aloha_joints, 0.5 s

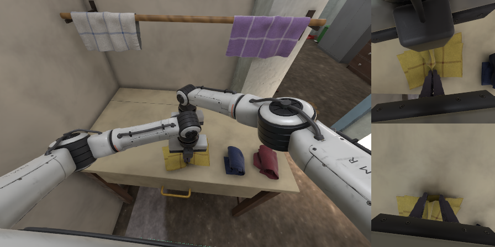R joints 79 -11 -110 38 99 -72 -143, 535 39 799, -3 -1 -100, 22 -98 0, 40. L joints 54 16 -75 95 50 -95 81, 430 30 804, 10 2 -99, 15 -99 0, 3. Torso joints 392. Base. Head 6 49. Camera 148 8 1358, 66 7 -75, 10 -100 0
[0.945, 0.272, -1.312, 1.650, 0.876, -1.659, 1.409, 0.02, 1.385, -0.195, -1.920, 0.662, 1.724, -1.262, -2.499, 0.31, 0.392, 0.000, 0.000, 0.000, 0.099, 0.850]

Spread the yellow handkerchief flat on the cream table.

[0.945, 0.272, -1.312, 1.649, 0.876, -1.659, 1.409, 0.04, 1.406, -0.172, -1.911, 0.705, 1.723, -1.272, -2.484, 0.26, 0.392, 0.000, 0.000, 0.000, 0.099, 0.849]
